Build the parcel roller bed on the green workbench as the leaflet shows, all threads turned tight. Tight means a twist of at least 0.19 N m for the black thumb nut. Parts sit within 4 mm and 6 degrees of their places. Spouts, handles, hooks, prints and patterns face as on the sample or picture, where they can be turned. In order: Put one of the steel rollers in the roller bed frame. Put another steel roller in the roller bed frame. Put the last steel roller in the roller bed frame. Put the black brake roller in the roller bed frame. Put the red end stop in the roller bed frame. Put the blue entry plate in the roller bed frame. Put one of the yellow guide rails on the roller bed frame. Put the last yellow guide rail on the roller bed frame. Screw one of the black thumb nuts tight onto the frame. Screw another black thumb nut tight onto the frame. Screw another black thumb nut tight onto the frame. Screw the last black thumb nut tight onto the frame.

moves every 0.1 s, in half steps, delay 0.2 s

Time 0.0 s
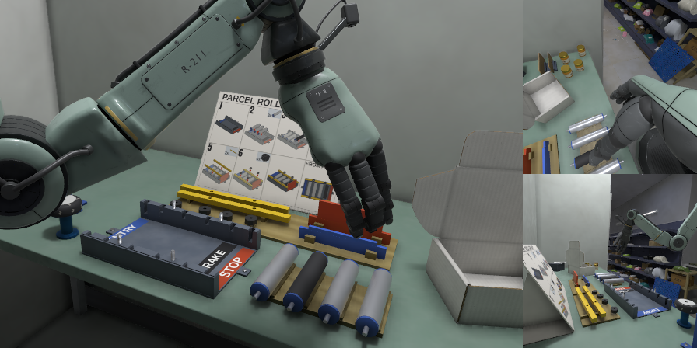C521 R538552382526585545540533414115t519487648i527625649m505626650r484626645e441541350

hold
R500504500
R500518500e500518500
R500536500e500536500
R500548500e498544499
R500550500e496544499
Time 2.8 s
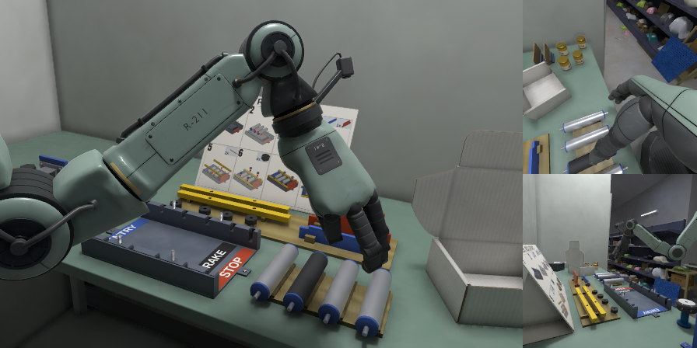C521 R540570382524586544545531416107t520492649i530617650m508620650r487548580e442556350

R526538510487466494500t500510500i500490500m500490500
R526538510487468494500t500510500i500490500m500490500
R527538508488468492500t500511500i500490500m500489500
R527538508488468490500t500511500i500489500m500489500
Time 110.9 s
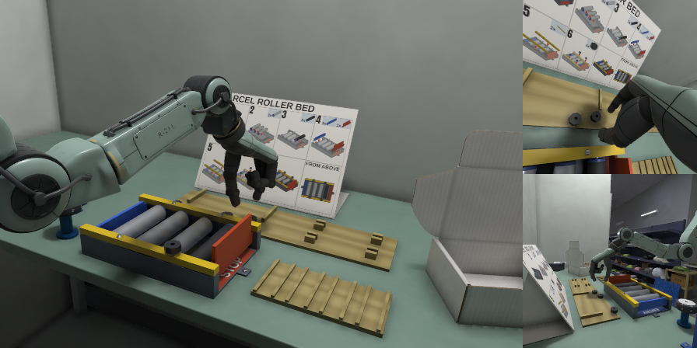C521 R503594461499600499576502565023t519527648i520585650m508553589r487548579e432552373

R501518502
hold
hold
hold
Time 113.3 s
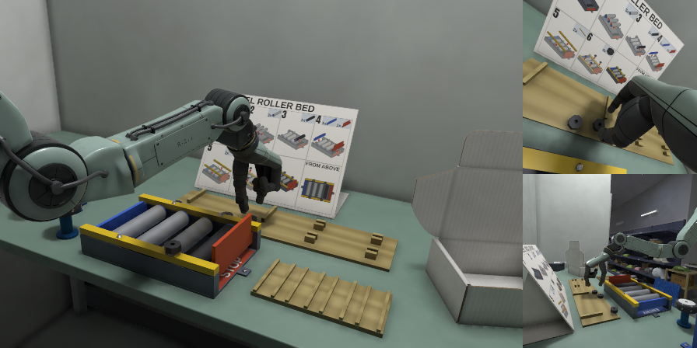C521 R505598464501600500552500585023t519527648i520585650m508553590r487548579e436550372

R500492500502464501500
R500498500499464502500
R500508500499466502500
R500518500500474500500
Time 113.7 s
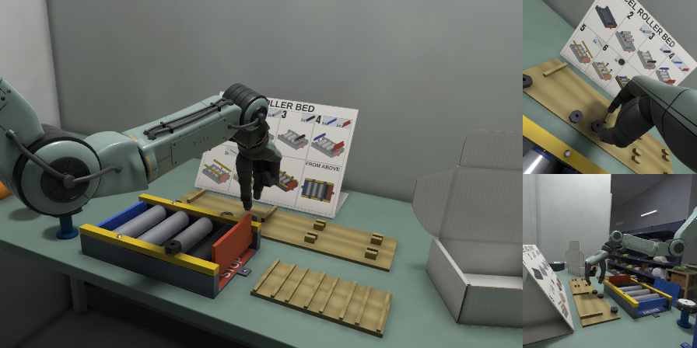C521 R504596464500600500527500596023t519527648i520585650m508553590r487548579e441547373

R498524499500484500500
R500514500
hold
R500500500500500500500
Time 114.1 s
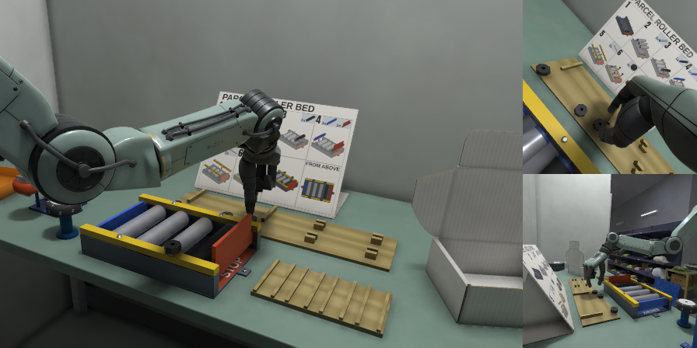C521 R504600464500600500511500599023t519527648i520585650m508553590r487548579e444545374

hold
R500504500
R500520500500496500500
R501536498500494500500
R501538498
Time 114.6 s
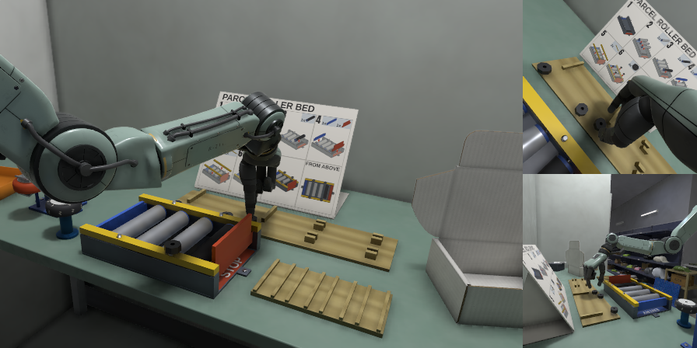C521 R504600464500600500510500600023t519527648i520585650m508553590r487548579e445545374

R500532500
R498518499
hold
R500500500
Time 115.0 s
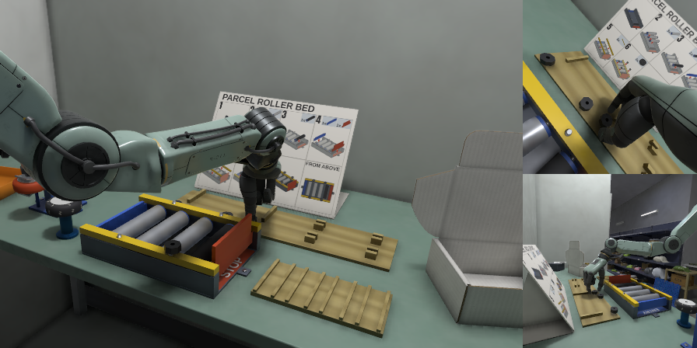C521 R505608464500600500508500600023t519527648i520585650m508553590r487548579e445544375

hold
Rt500501500
Rt500504500i500496500
hold
Rt500504500
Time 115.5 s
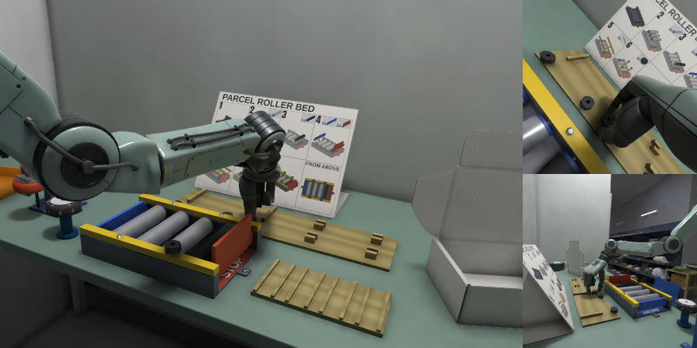C521 R505608464500600500508500600021t519528648i520584650m508553590r487548579e445544375

Rt500504500i500496500
hold
Rt500503500i500496500
Rt500503500i500496500
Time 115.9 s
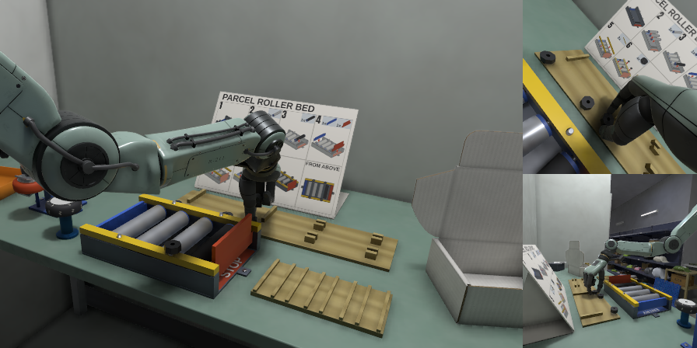C521 R505608464500600500508500600014t519533648i520580650m508553590r487548579e445544375

Rt500499500i500501500
Rt500504499i500496499m500500499
Rt501509498i501491498m500499496r500500497
Rt501512497i502488497r500500496
R500496500m500500496
R499478498t501512497i502489497m500500496r500500497
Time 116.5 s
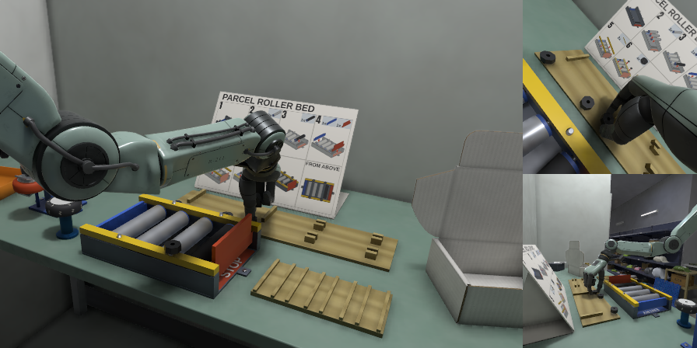C521 R505608464500600500508500600011t519535648i521577650m508552587r487548578e445544375

R495458496m500500496r500500497
R485446487500510500500m500500496r500500497
R475442478500518500500m500500496r500501497
R466448469500524500500m500500496r500501497
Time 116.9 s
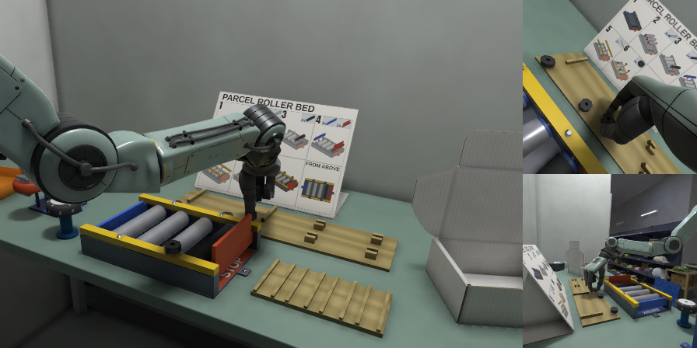C521 R504602463500600500509500600010t519535648i521577650m508552582r487548573e443547373

R455454461499528502500
R451466456499528502500m500501497r500501497
R454478459498524499500
R462492465498518499500
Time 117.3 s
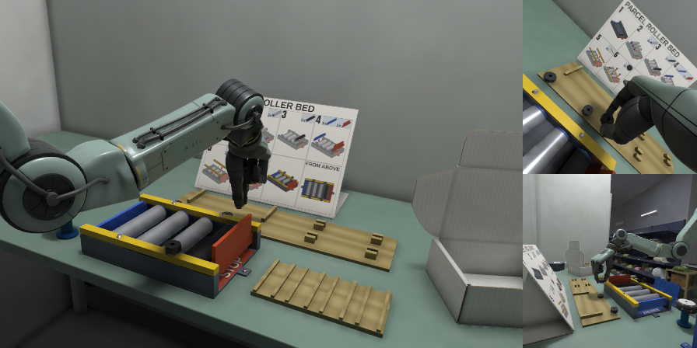C521 R496591456500600501528499596010t519535648i521577650m508552578r487549570e432556365

R474510477t502512497m500501499r500502499
R486518490499502502500
R497510497
hold
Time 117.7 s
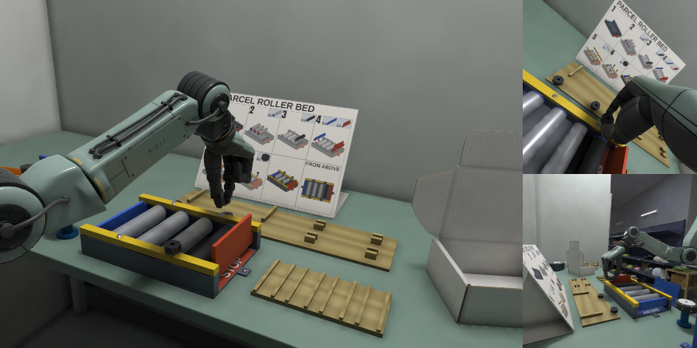C521 R489591449501600500538500593011t520535648i521577650m508554575r487551568e425560359

hold
hold
R498506499
R499514498
R501514498
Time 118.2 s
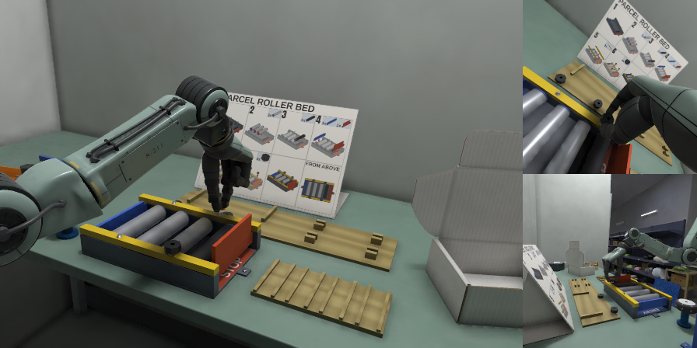C521 R489591449500600500538500593011t520535648i521577650m508554575r487552567e425560359

R501508498
R500504500
R500504500500504500500
R500504500500516500500
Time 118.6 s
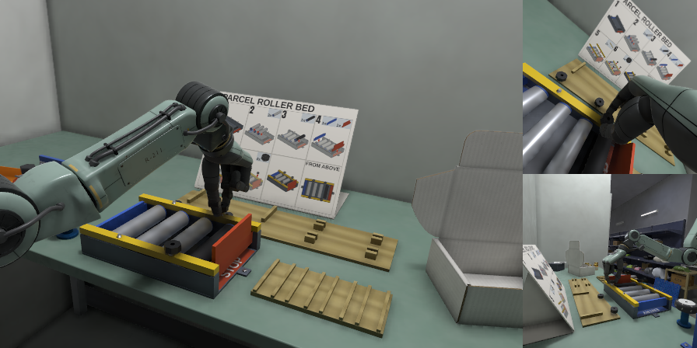C521 R488594448500600500538500593011t520536648i521577650m508554575r487552567e425560358

R500500500500526500500
R500500500500532500500
R500502500500534500500
R500500500500536500500
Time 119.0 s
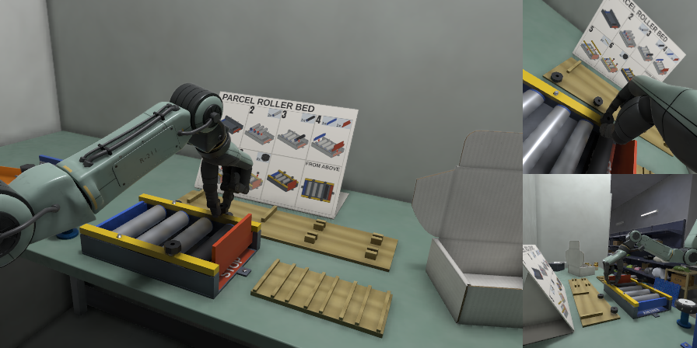C521 R489594448500600500550500586011t520536648i521577650m508554575r487552567e422561358

R498500499498534499500
R498500499498534499500
R500500500500534500500
R500500500500534500500
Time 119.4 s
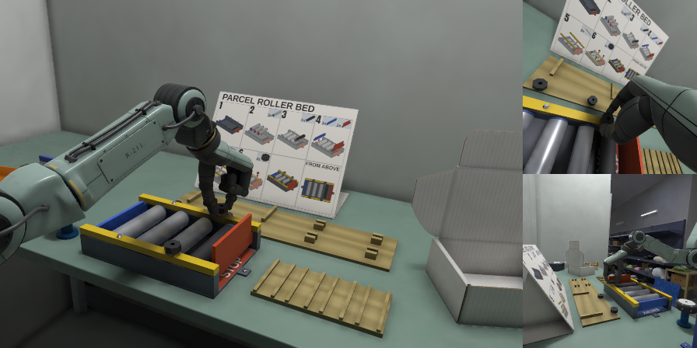C521 R488594448500600500571500570011t520536648i521577650m508554575r487552567e420561359

R500500500499534498500
R500500500498534499500
R500500500500532500500
R500502500500520500500
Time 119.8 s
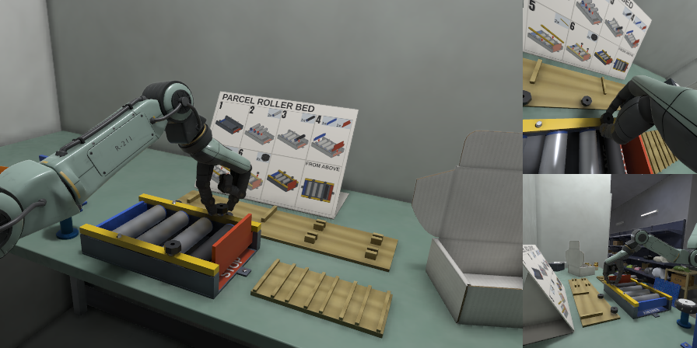C521 R488594448500600500587500549011t520536648i521577650m508554575r487552567e418561361

hold
R500500500
hold
Rt502509498i501491498
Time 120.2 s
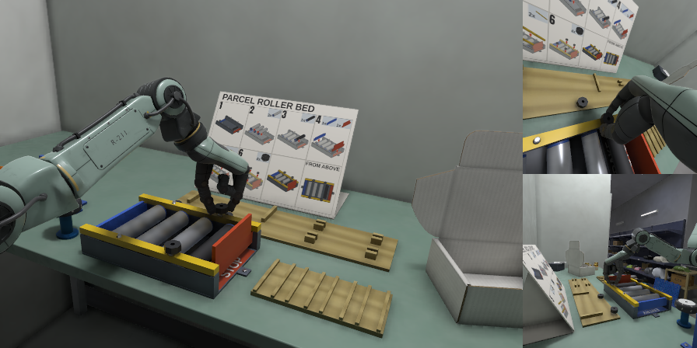C521 R488594448500600500592500538011t520536648i521577650m508554575r487552567e418560362

Rt500503499i500497499
R500502500500498500500t500499500i500501500
hold
R499500496t500499500i500501500
R491498481500494500500t500499500
R483496466500486500500t500497500i500502500
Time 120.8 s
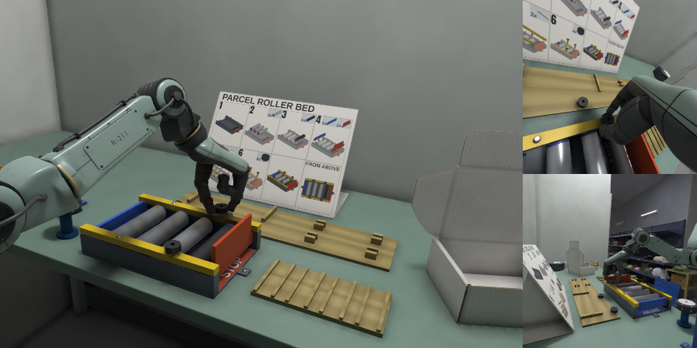C521 R488594448500600500592500539013t520534648i521579650m508554575r487552567e418561362

R478498462500482500500t500494500i499504499m500499504r500498503
R476500470500482500500m500498508r500499506
R472500481500482500500m500498509r500499506
R469500493499482502500t500498500m500499508r500499507
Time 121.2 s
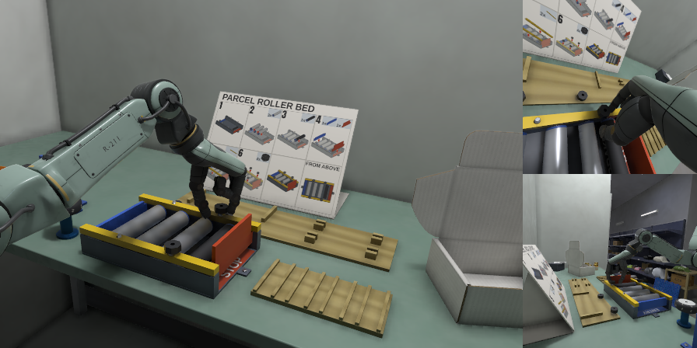C521 R486594442500600500588500548022t519530648i519589650m508553578r487551569e414563355

R470500508499480502500i500495500m500500506r500499506
R475500520500480500500r500498505
R479500533502478501500i500496500
R493502536499478502500i499502500m499501501
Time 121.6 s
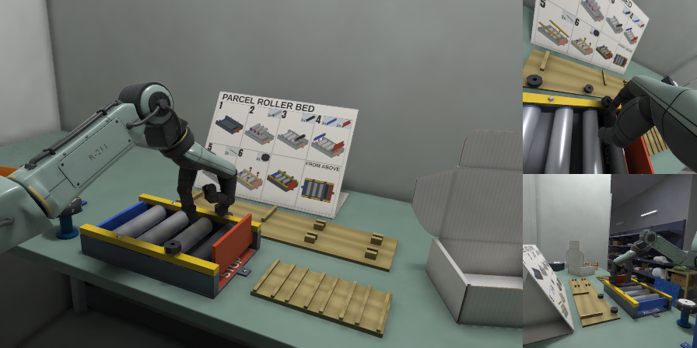C521 R481594439500600500581500558021t519527648i520583649m508552588r487549578e412565351

R511502533499480502500i499505501
R524502524500482500500i499506501
R532500512500482500500i499507501
R537498501500482500500i498507501
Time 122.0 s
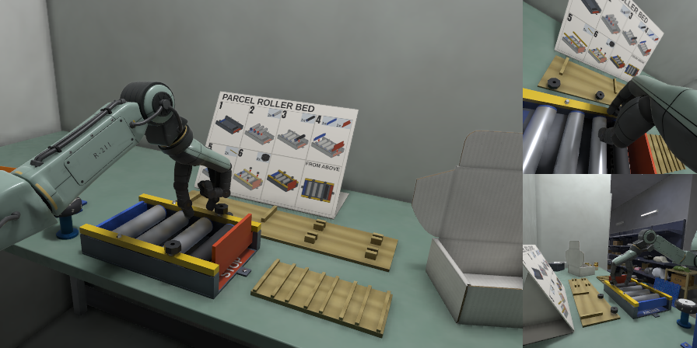C521 R479594447500600500571500570020t519527648i520580649m508552589r487548580e415563355

R541500488500482500500i498507501
R541500477500484500500
R526500468502484501500
R512500466502482501500i499498499
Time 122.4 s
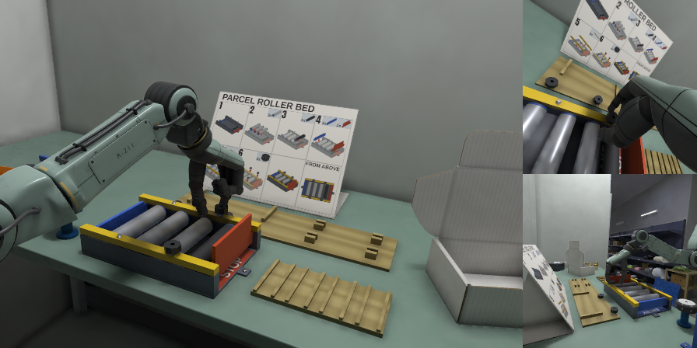C521 R486594447500600499560501580025t519527648i520589651m507553589r487548580e420562356

R497500470500482500500i499497499
R487500473498482499500i500496499
R479500479500482500500i500494499
R472500489499482502500i500492499
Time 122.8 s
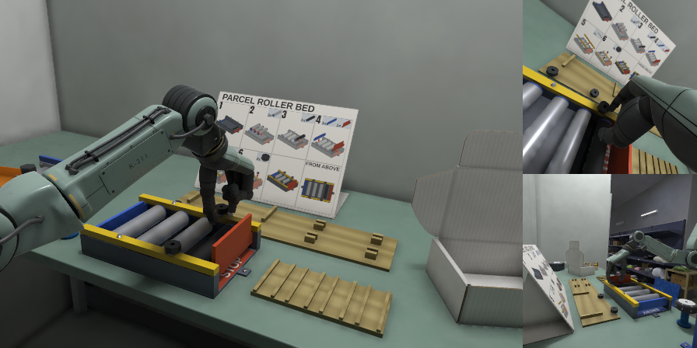C521 R489594440500600500549500587026t519527648i519591650m507553589r487548580e420563352

R468502503499480502500i500493500
R466502517500478500500i500495500
R477502528500480500500
R493502531499482502500i499503500
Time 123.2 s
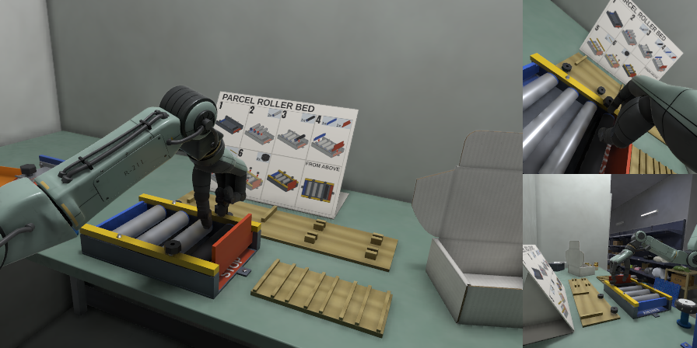C521 R484594437500600500537500593020t519527648i520581649m508553589r487548580e419564351

R510500530499482502500i499505501
R521500527500482500500i498507501
R531500522500482500500i498508501
R540498512500484500500i497510501
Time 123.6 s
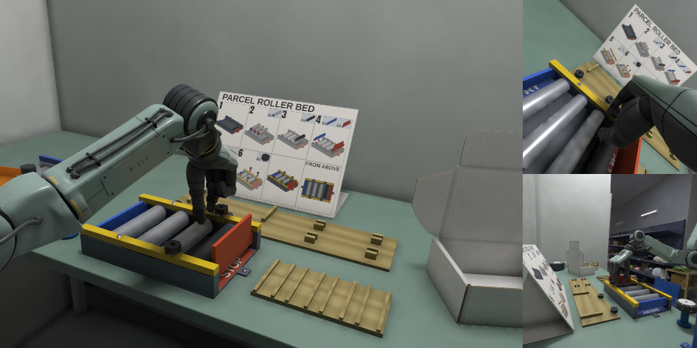C521 R482594444500600500523500597019t519527648i521579649m508553589r487548580e423561355

R549500498500484500500i497508501
R542500486500484500500
R530498476500484500500i499499500
R515498473500482500500i499497500
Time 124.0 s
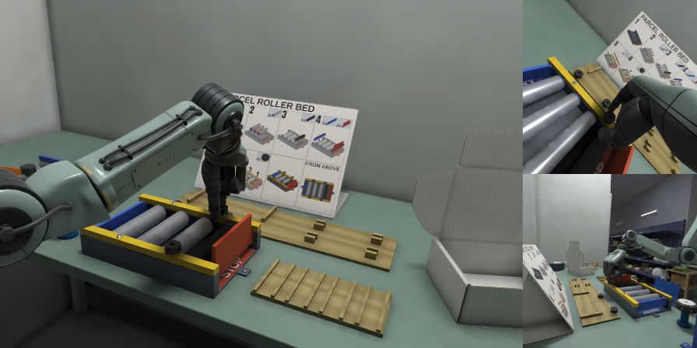C521 R490594445500600500510500600025t519527648i519590651m508553589r487548580e431558359

R502498473500482500500i500496499
R494502471500482500500i500494499
R482502476500482500500i501492499
R472502481499482502500i501490499
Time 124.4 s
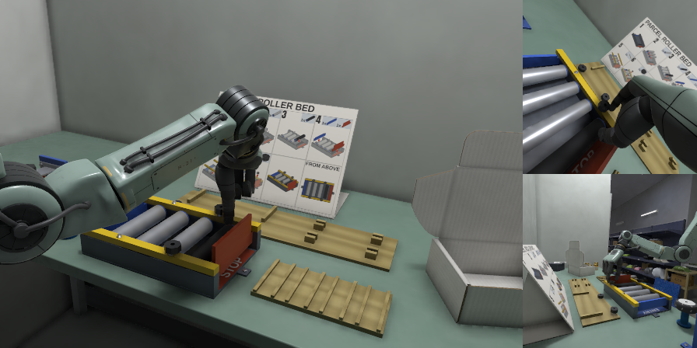C521 R493594440500600500497500600026t519527648i519592651m508553589r487548580e434557358

R471502491499486502500i501492499
R480500502
R497502503
R504502501i499501500
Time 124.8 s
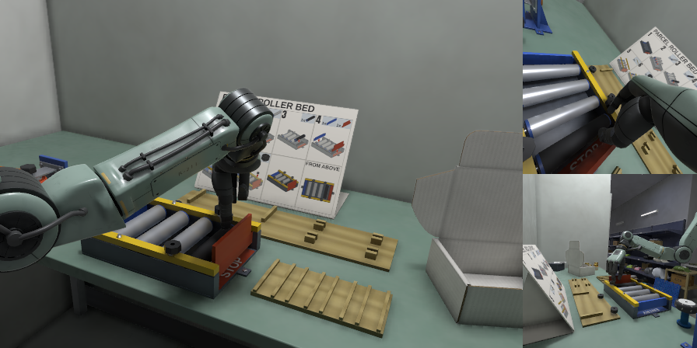C521 R490594436500600501487499599021t519527648i520582649m508553589r487548580e432558356

R502502501i499503500
R488502505i499504501
R476504511i499505501
R473504519i498506501
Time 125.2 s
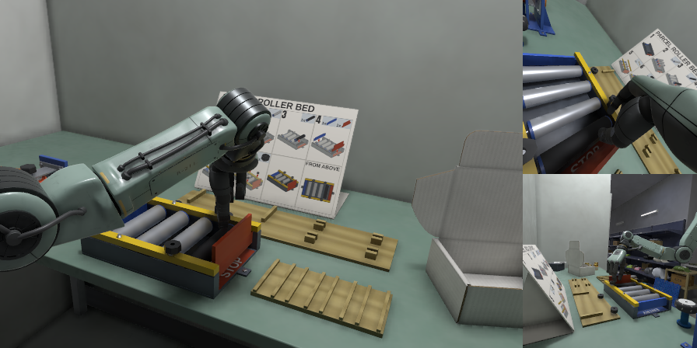C521 R489594437500600500487500599020t519527648i520580649m508553589r487548580e432558356

R484504526i498508501
R496502532i498509501
R508500534i498511501
R520498529i498511501
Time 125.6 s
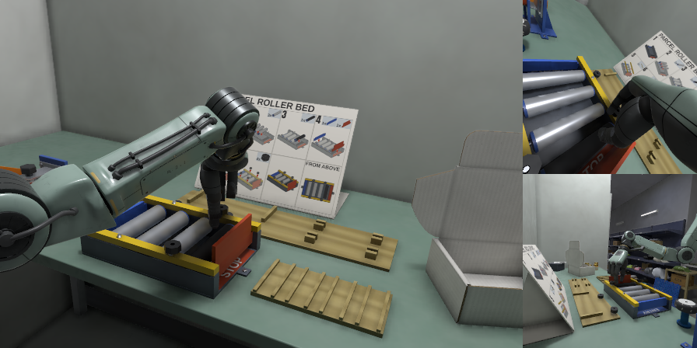C521 R484594440500600500486500599020t519527648i520580649m508553589r487548580e431558358

R531498522i497510501
R533500510
R530500499i499499500
R516498496i500495500
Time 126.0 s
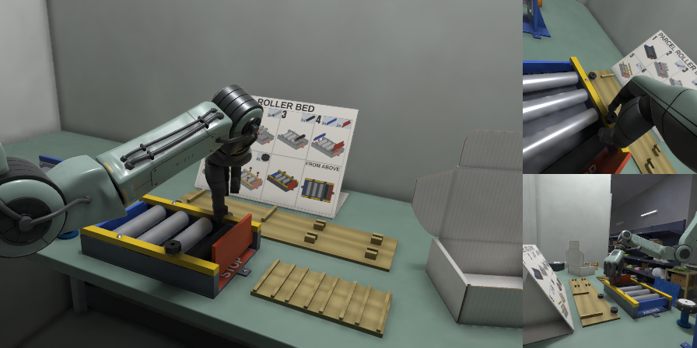C521 R488594446500600500486500599026t519527648i519592650m508553589r487548580e435555362

R504498499i501494500
Ri501494499
Ri501494499
R502500501500498500500i500494499
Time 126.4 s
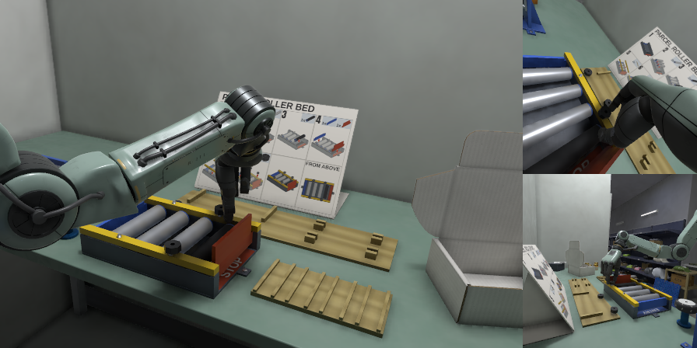C521 R492594446500600500487500599025t519527648i519589651m508553589r487548580e436555362

R510498509500486500500
R516498517500472500500i500494499
R509498519500466500500i500497500
R495500515500464500500i500501500
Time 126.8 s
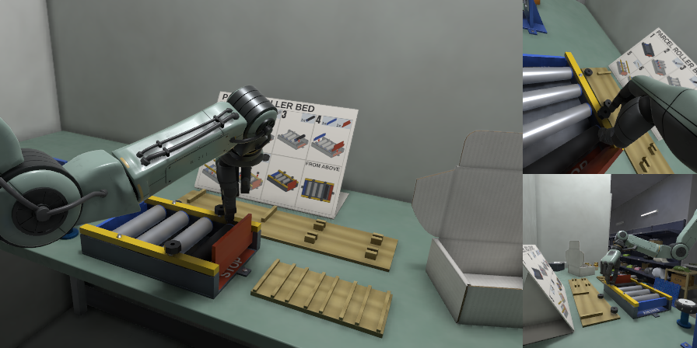C521 R493594447500600500479500598023t519527648i520585650m508553589r487548580e441551365

R485500508500464500500
R482498505500466500500i500501500
R483498501500466500500
R485500500500466500500
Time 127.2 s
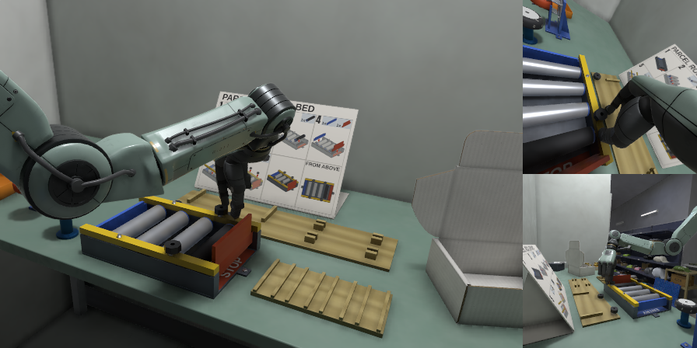C521 R492594450500600500454500589023t519527648i520585650m508553589r487548580e446546371

R489502496499466502500
R490504493499468502500
R494502494500480500500
hold
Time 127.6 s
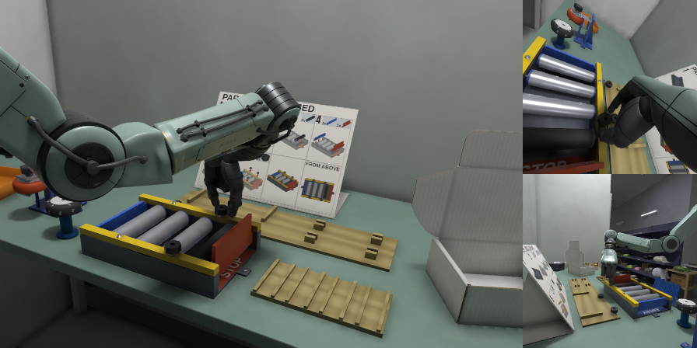C521 R489595449500600500432500574023t519527648i520585650m508553589r487548580e449542374

hold
R500500500
Rt500501500
Rt500504500i500496500
hold
R500500500500502500500t500504500i500496500
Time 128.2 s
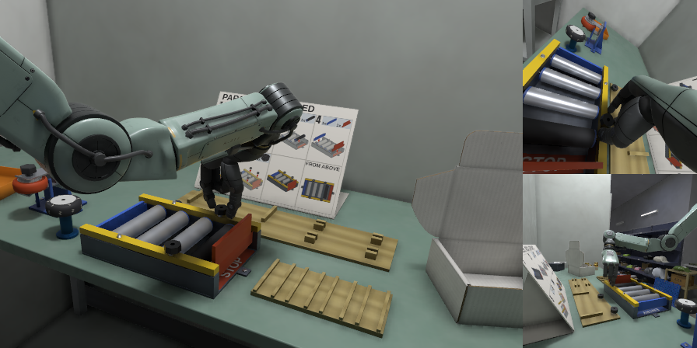C521 R488595449500600500428500570022t519527648i520585650m508553589r487548580e449542375

Rt500503500i500496500
R500500500500502500500t500503500i500496500
R500500500500506500500t500503500i500496500
R500500500500522500500t500499500i500496500
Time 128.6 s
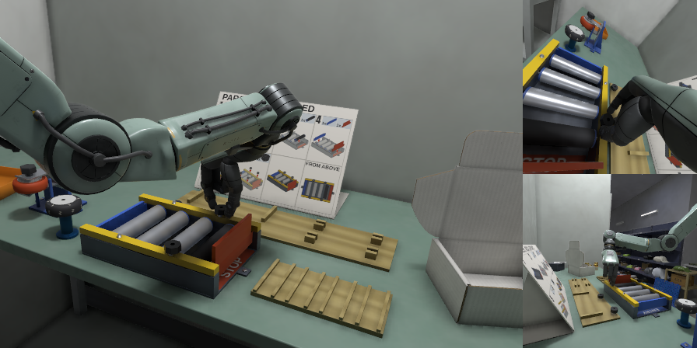C521 R488595449500600500429500570015t520532648i520580650m508553589r487548580e449542374

R500500500500540500500t500498500i501496500
R500500500500550500500t501506499i501494499
R501500498500550500500t502523494i503480493m500500497r500501497
R501500498500550500500t504536487i506467485m501500496r500500496
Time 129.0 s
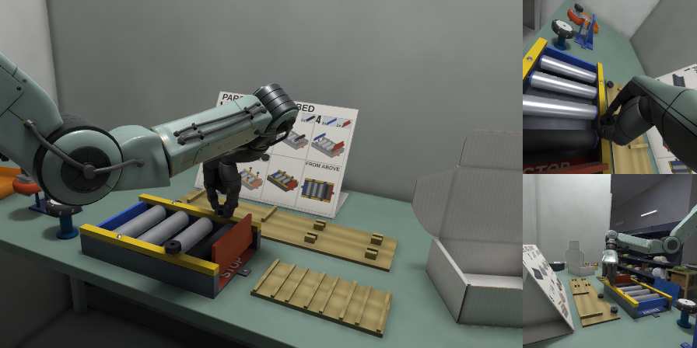C521 R488595449500600500446500584014t519531648i521577650m507553589r487548580e444548369

R500500500500550500500t505539484i507462482
R500500500501550498500t505539484m500500496r500500497
R500500500501550498500t505536486i507465484m500500496r500500497
R500500500500550500500t504529490i505471489m500500496r500500497
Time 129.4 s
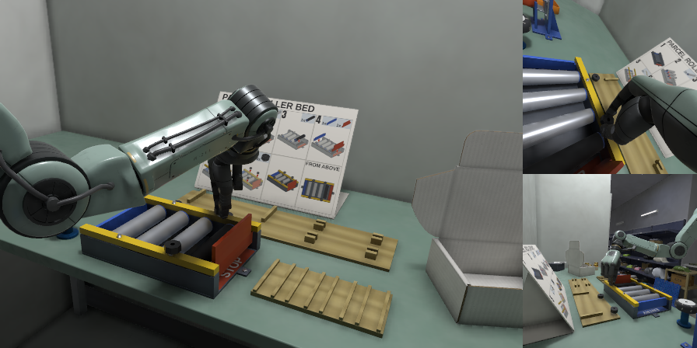C521 R488595449499600500481500598010t519535648i521575650m508553585r487548576e435555363

R502500501500550500500t503525492i504475491m500500496r500501497
R502500501501550498500t503519495i503481494m500500496r500501497
R500500500501550498500t503518495i503482494m500500497r500501497
R501500498498550499500m500500497r500501497
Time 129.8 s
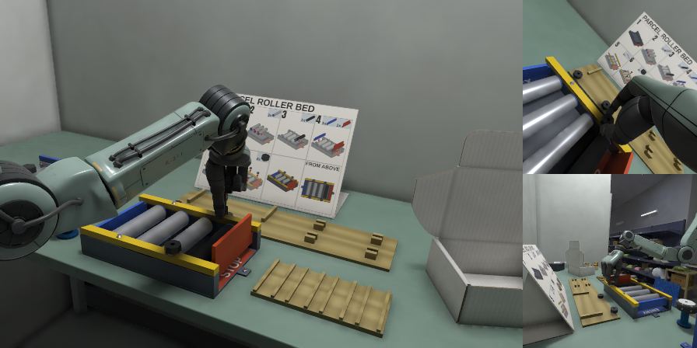C521 R488595449499600500519500598010t519535648i521575650m508553580r487549572e427559359

R502502499498550499500m500501497
R502502499500550500500t504520494i503480493r500501498
R501500498501552498500t505525492i504477491r500502499
R501500498501552498500t506529490i504473489
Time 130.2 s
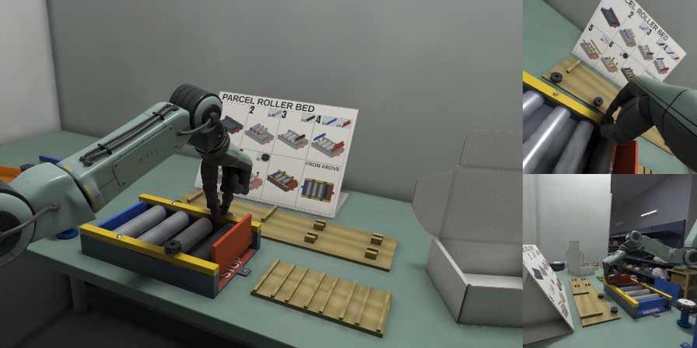C521 R488595449500600500554500584011t517534648i521575650m508554576r487550568e422561358

R501500498498550499500t508532488i504469487
R502500499498552499500t510536486i505466485
R501500498500552500500t512540484i505463482
R500500500500550500500
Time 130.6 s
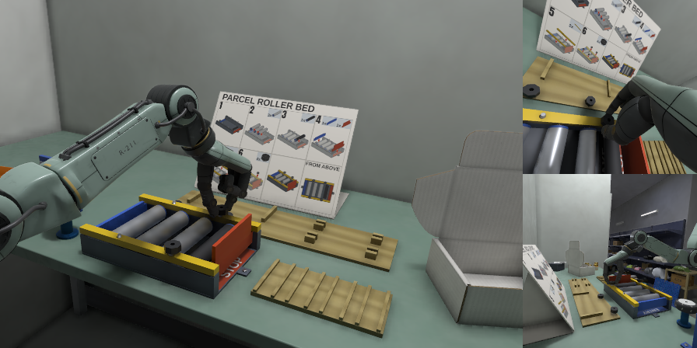C521 R489595449500600500582500557010t515535648i527574650m508554575r487552568e419561360

R501500496498548499500t515539483
R502500494498532499500t517540483
hold
Rt520541483i506465483
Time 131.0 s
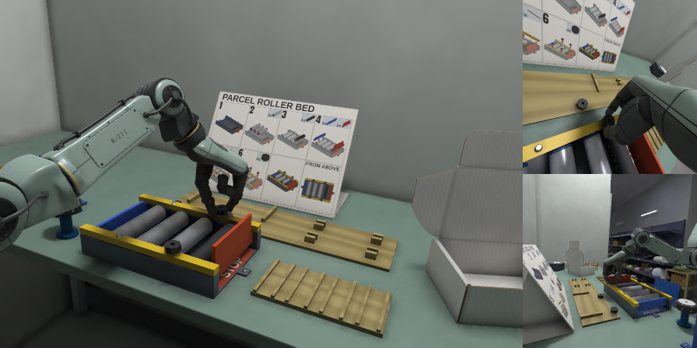C521 R488595450501600501597499526009t510535647i522574650m508554575r487552568e418560365

hold
R501498498500500500500
Rt521541483
hold
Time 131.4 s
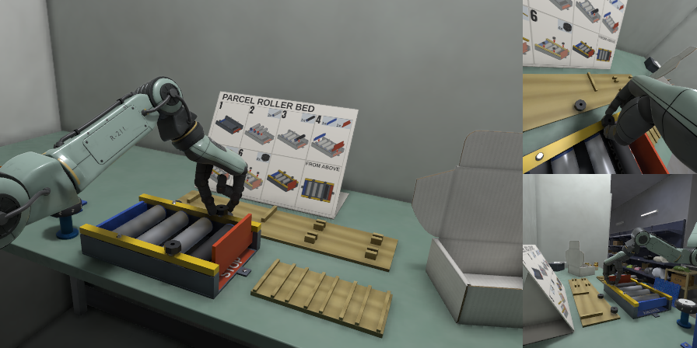C521 R488595450501600501597499525010t510535647i522574650m508554575r487552568e418559365

R501500498t522541482
R500500500500500500500
hold
Rt523542482i506466484
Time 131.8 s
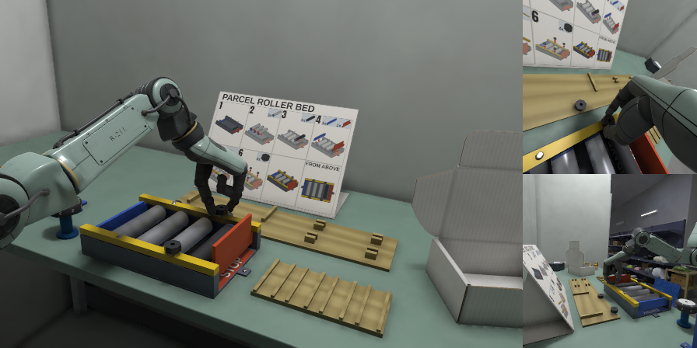C521 R488595450501600501597499525010t511535648i522574650m508554575r487552568e418560365

hold
Rt521541483i506467485
R501500498t511520495i502483495
R502500494498506501500t499500500i500499500
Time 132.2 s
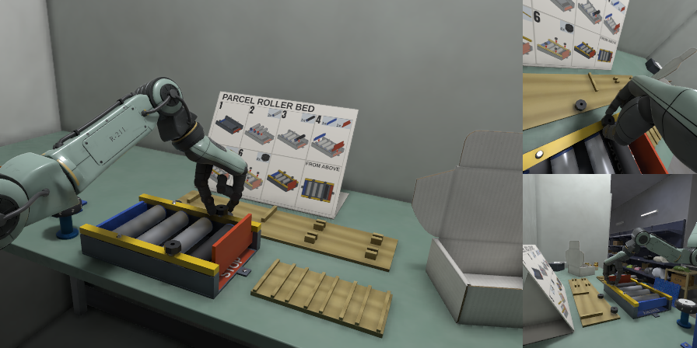C521 R488595449501600501596499526010t512534648i522574650m508554575r487552568e418560365

R502500492i501500500
Rt500499500i499500500
R500502494i499501499
Rt501499499i499501499
